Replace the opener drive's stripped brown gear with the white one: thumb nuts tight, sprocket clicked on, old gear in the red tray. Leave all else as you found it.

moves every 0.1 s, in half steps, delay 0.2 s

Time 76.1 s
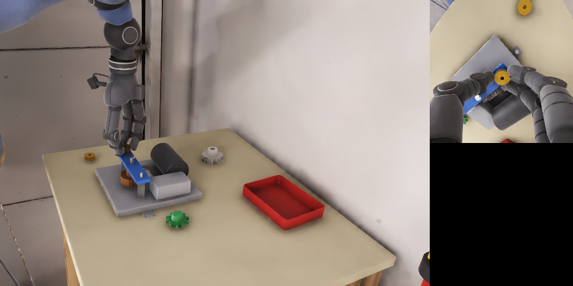C525 R453605467500600500528500596017t500478677i515518678m485518678e488478372

R498498502500434500500t500508497i500493498m500494498e495494497
R498498502500414500500t500510497i500492498m500493498
R498496502500406500500t500511496i500491497m500492497
R500498502500404500500t500513495i500490497m500491497e495494497
R500498502502404498500
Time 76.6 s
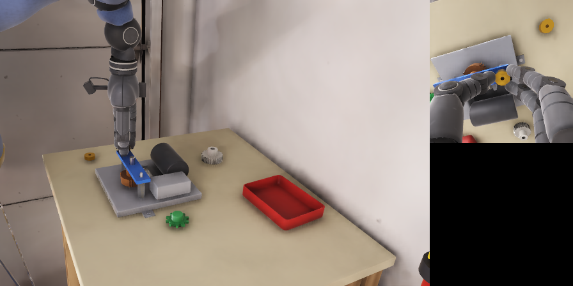C525 R453605467500600500465500594015t500479676i515517678m485517677e487477372

R498496502502402498500t500513495i500489496m500490497e495492497
R498498502500402500500
R498498502500404500500e496494501
R498496502500404500500
R498496502500404498500e494492501
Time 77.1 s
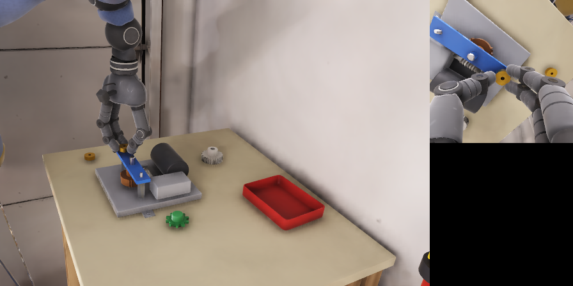C525 R453605467500600500408500539014t500480676i515517678m485517677e486475372

R498498502500404498500
R496496503500404500500e496492499
R496496503500404500500
R496498503502404500500e494494499
R496496503502404500500
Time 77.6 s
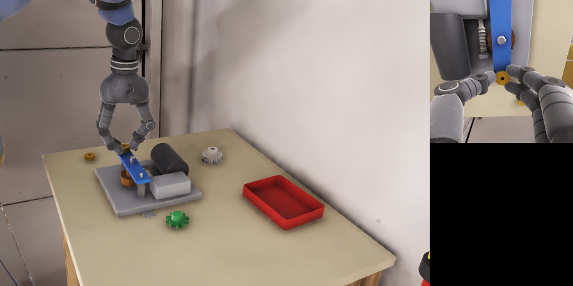C525 R453605467499600500412499452014t500480676i515517678m485517678e484472373

R496496503502404500500
R496498503500404498500e496492501
R496498501500404498500
R496496501500404500500e494490499
R496496501500404500500
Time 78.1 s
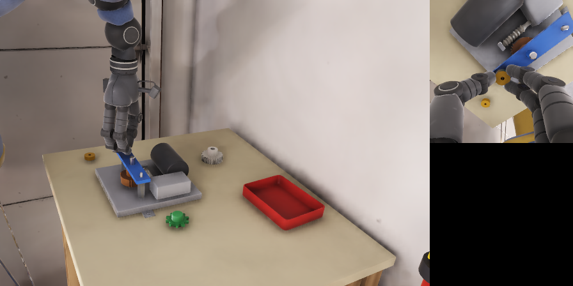C525 R453605467500600500484500401014t500480676i515517677m485517678e483470374

R496498503502402500500e495492497
R496498501500402500500
R498498500500404500500
R496498501500404500500e495496495
R496498501500404500500
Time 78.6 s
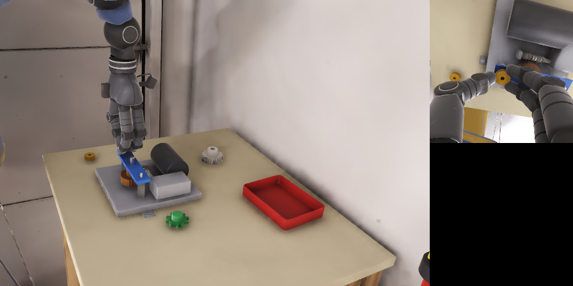C525 R453605467500600500567500426014t500480676i515517677m485517678e481467375

R496496501500404500500e493490495
R498494500500404500500
R498494500500418500500e497492493
R498494500500444500500
R498494500500470500500
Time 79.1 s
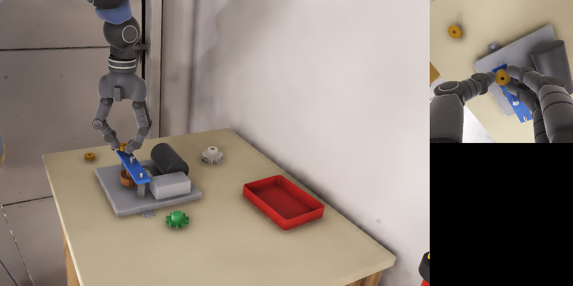C525 R452604467500600500600500506014t500480676i515517677m485517678e479465375

R498496500500488500500
Rt500510497i500491497m500492497
R496496503500500500500t500508497i500493497m500494497
hold
R498492502m500494498
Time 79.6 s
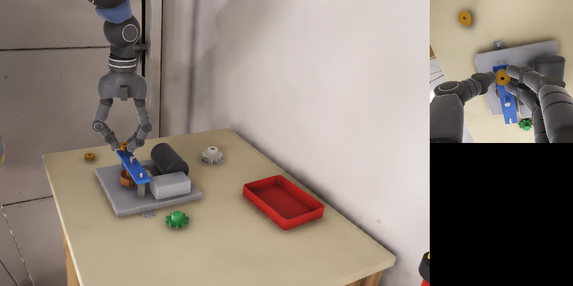C525 R453604467500600500597500526015t500479676i515517678m485517677e478464375

R498480500
R497470505500512500500
R498468511500534500500e488486492
R498474521500560500500e493490505
R498486533500580500500t500509497i500492498e502502522
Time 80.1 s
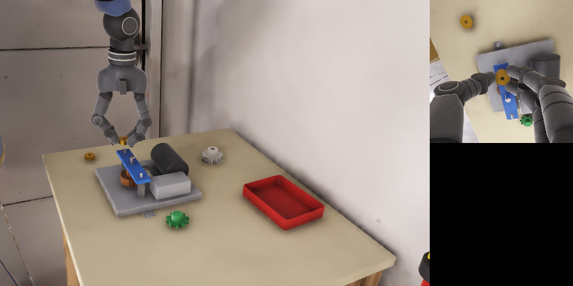C525 R452599468500600500599500515015t500479676i515517677m485517677e476461373

R500496543498590500500t500511496i500490497m500492497
R498500553498594500500t500513495i500489496m500490496
R497498560500594500500e513516550
R496500564500594498500e512516555
R496502566500594498500e513520559
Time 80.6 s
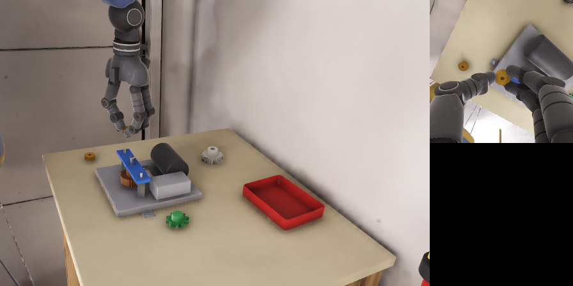C525 R452597478499600500583500445014t500480676i515517678m485517677e478463381

R498514565500596500500e519530558
R497526560500594500500e525540556
R497542551500594498500e529550556
R498560543502596498500e532562553
R496570531502588500500e535568544
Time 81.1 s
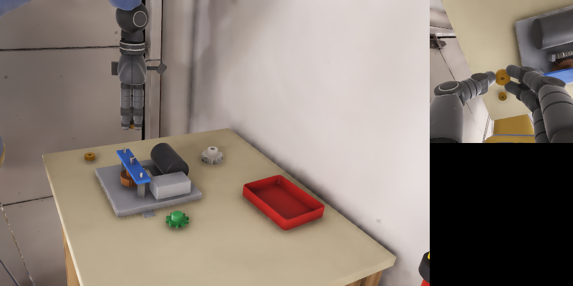C525 R452602495499600499510499400014t500480676i515517677m485517677e482469397

R497572519500568500500
R498564509500544498500
R496546503502522498500
R496526501t500509497i500492497m500494498
R498510500t500503499i500498499m500498499
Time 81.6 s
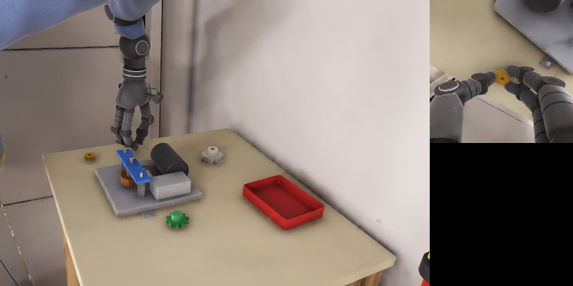C525 R452620500500600500449500414014t500480676i515517677m485517677e490485410

Rt500499500i500501500m500501500
Rt500498500i500502500m500502500
Rt500497500i500503500m500503500
Rt500497500m500503500
Rt500497500i500502500
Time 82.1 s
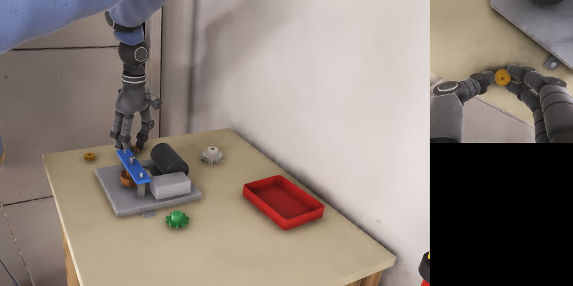C525 R452622500500600501448500414019t500477676i515519678m485519677e491488410

hold
R498488500
R498472500t500498500i500503500m500503500
R498448500t500495500i500508500m500508500e485466484
R498426500498502500500t500495500i500508500e478452478
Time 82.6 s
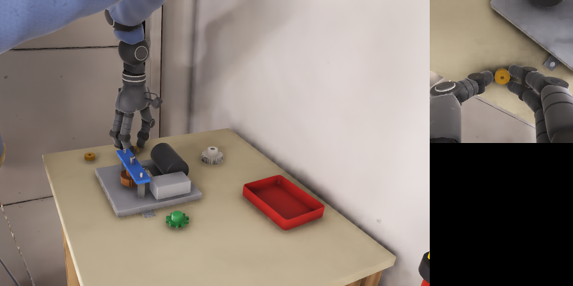C525 R452621500500600501448500414024t500474676i515521678m485521677e491487410

R501414484498506500500t500496500e479450455
R505412462500512500500m500503500e481452430
R512428431500516500500
R515450406500522500500
R518476391498528500500e502496378
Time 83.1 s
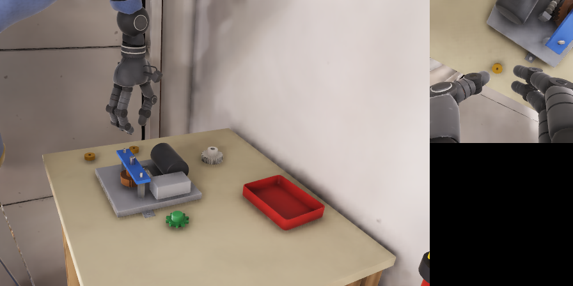C525 R453601494500600501443501418038t500469676i515529678m485529678e486475400

R519490385498532502500e499506374
R518498389498532502500e496510379
R517500393498532500500e491512384
R511500417498528498500
R507500442496524501500
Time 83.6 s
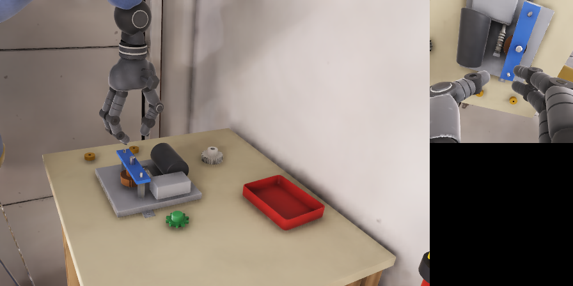C525 R459596464500600501423501436038t500469676i515530678m485530678e484473366

R503504471496518501500
R501510494498514500500
R498526502
R498542502
R498548500e521530512
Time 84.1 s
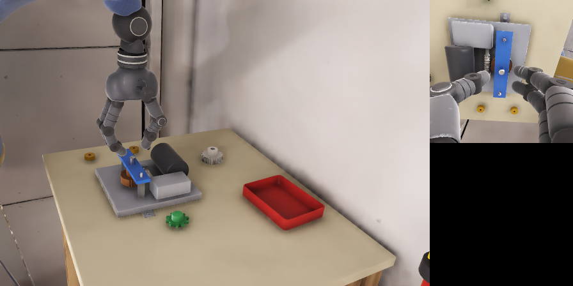C525 R461598453500600501413500451039t500469676i515530678m485530678e483476352

R496546501e518526511
R496530501e513522506
R496512503t500502500i500498500m500499500
R496502501t500504500i500496500m500496500
R496500501t500504500i500496500
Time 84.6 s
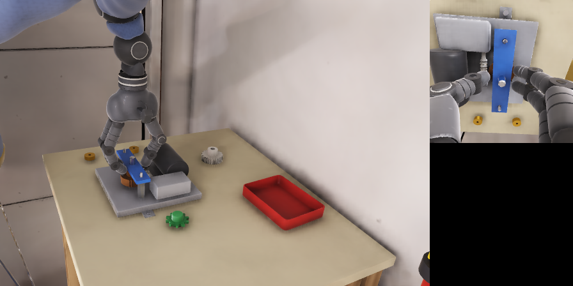C525 R461609453500600500413500451038t500469676i515530678m485530678e488482356

Rt500504500i500496500m500496500
R498498502t500504500i500496500m500496500
Rt500499500i500499500
R498498502t500501500i500499500m500499500
Rt500509497i500493498m500495498
Rt500517494i500488496m500490497
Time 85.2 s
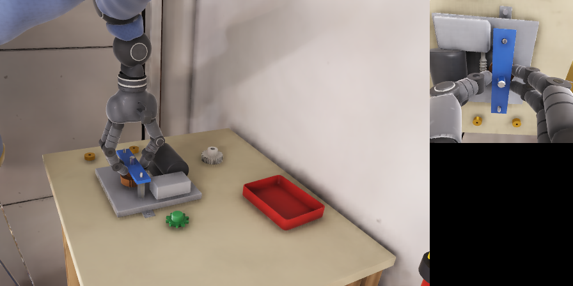C525 R460610453500600500413500451030t500472677i515525678m485525678e488483356

Rt500519493i500486495m500487496
R498488502t500516494i500487496m500488496
R498474500t500515495
R496462501
R496454503t500514495m500489497
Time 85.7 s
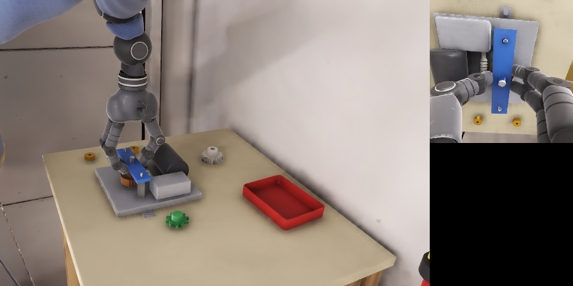C525 R461608453500600500413500451026t500476676i515525678m485525677e488483356

R498454502500496500500i500488496
R499454504500490500500e479474486
R489468518500470500500t500513496e485476509
R478482537500448500500e495482538
R463494564500432500500e505488572
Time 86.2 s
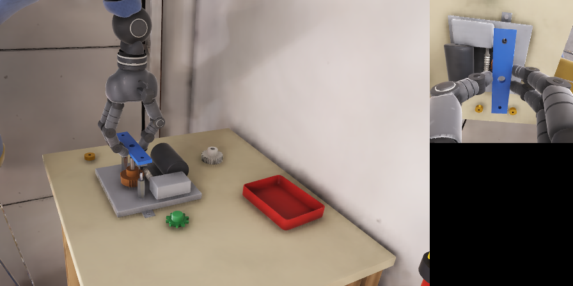C525 R460597454500600501416500446027t500475676i515525678m485525678e483476353

R451498588500422500500e509486602
R444500602500418500500e506486619
R440504605500416500500e500490622
R443520598502416500500e500502618
R447538589502418500500e503514613
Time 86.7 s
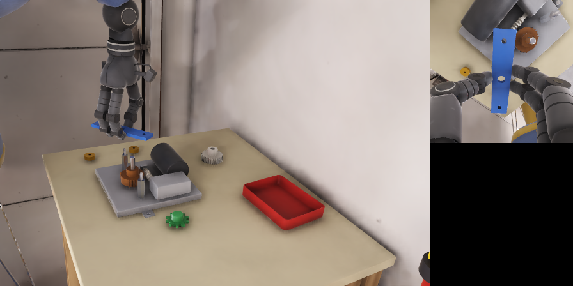C525 R449597475500600499470499405027t500475676i515524678m485524677e483470376

R459560567502422502500e510530598
R477576541502430502500e517542570
R489578518504448499500
R497568505502470500500
R498546498502486500500
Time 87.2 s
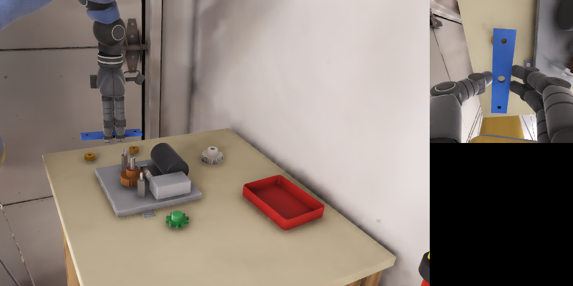C525 R439612493500600499540499408027t500475676i515524678m485524677e484474406

R498526498t500512496i500491497m500492497
R498512500t500505499i500496499m500496499
Rt500499500i500501500m500501500
Rt500498500i500502500m500502500
Rt500497500i500503500m500503500
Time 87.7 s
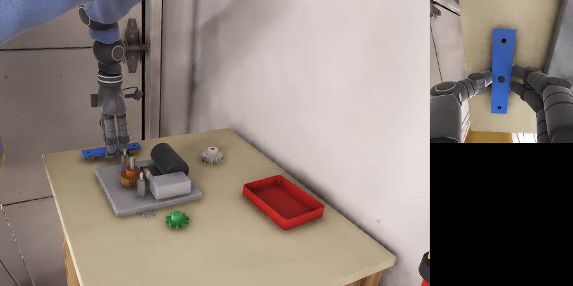C525 R439621493500600500549500413028t500474677i515525678m485524678e488482411

Rt500497500i500503500m500503500
hold
Rt500503500i500498500m500498500
R496488501t500503499i500498500m500499500
R498472500t500502500i500499500
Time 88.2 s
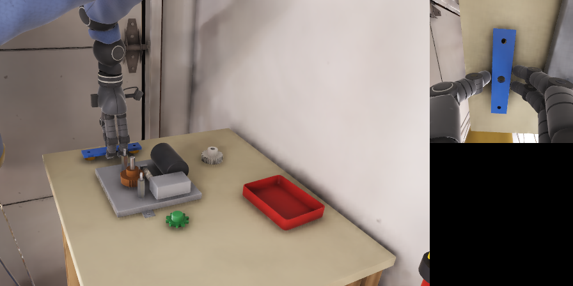C525 R439621493500600500548500412035t500470677i515528678m485528678e488482411

R500448500500504500500t500502499i500499500m500499500e485466476
R499426496500510500500t500508498i500495499m500495499e479454463
R508416478498528500500t500513496i500490498m500491498e482454436
R525416457498550500500t500499500i500500501m500501500e487462409
R542432431500568500500t500495502i500502501m500502501e495476385
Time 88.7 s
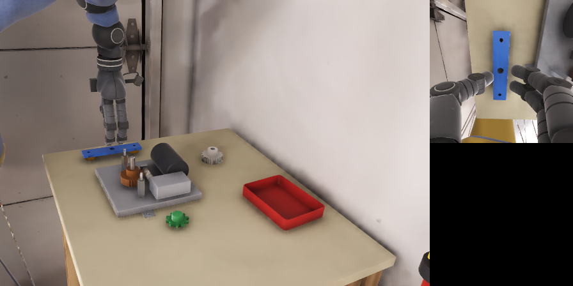C525 R439609492500600500543500410024t500477675i515524677m485524677e484475406

R551458411500578500500t500493503e503494371
R557480400498582502500m500500501e504512369
R557492400498582502500e501520372
R550498409498582500500e498522389
R544500421496582499500e497522405
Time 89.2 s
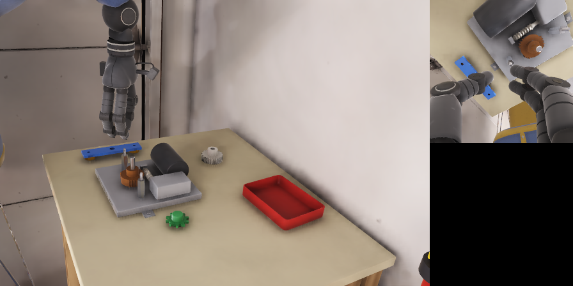C525 R452596470499600501477501403027t500475677i515524678m485524678e483470374

R529500446496578499500e497516438
R515502473498574498500e500512465
R505510493498554498500e508514490
R498526500498534500500e515520503
R496544503498516500500
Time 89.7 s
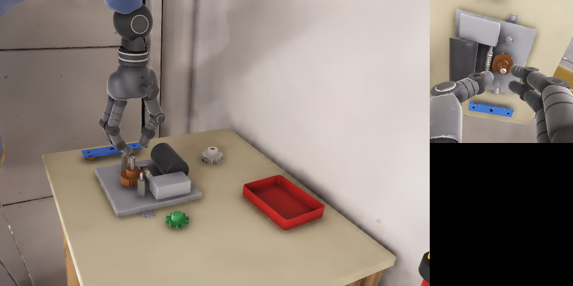C525 R461597454500600501418500443027t500474677i515524678m485524678e482475352

R498558500
R498556500
R496542501t500503500i500498500m500497500
R496524503t500505500i500495500m500495500
Rt500505500m500495500
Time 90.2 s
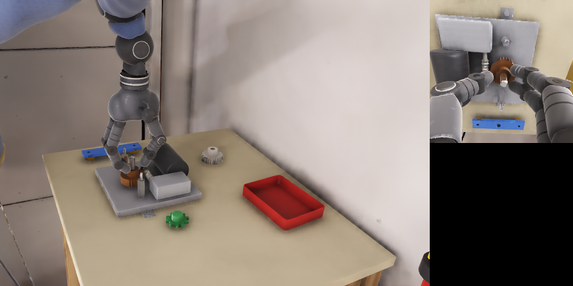C525 R461610454499600500413499451027t500475677i515524678m485524678e488482356

Rt500505500i500495500m500495500
R498498500t500502499i500499499m500498499
Rt500507497i500495498m500494498
Rt500513494i500491496m500490496
Rt500515494i500489496m500489496
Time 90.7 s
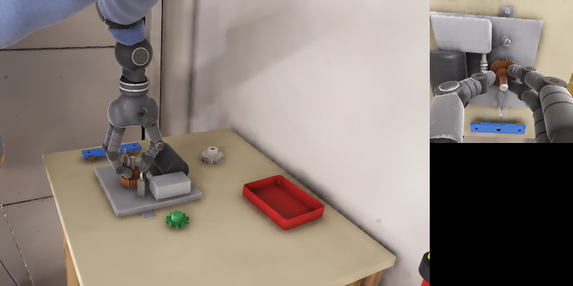C525 R461612454500600500413500451019t500479677i515520678m485520678e489485357

Rm500488496
Rt500513495
R496488503i500491497
R496474503e489482486
R498458500e480474481
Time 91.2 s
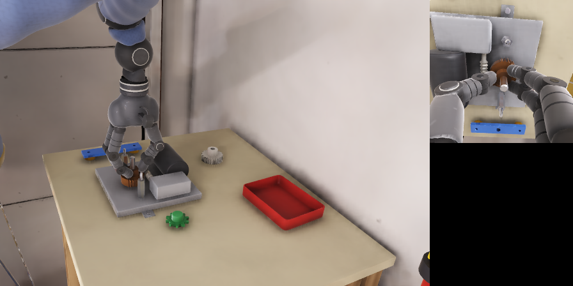C525 R461611454500600500413500451016t500481676i515518677m485520678e489484357

R498446500e478470478
R498442502e478472478
R498442502e478472478
R498448502500504500500e480476479
R500452502500508500500e482478481
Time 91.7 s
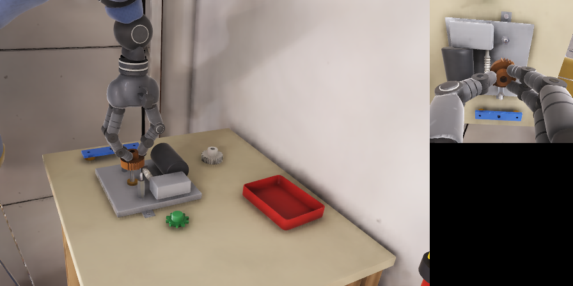C525 R461600454500600500413500451016t500481676i515518677m485520678e484477354

R516470499500518500500e488492482
R538486497500530500500
R568498495500544500500
R597498494498554500500
R610498492498558500500e509522482
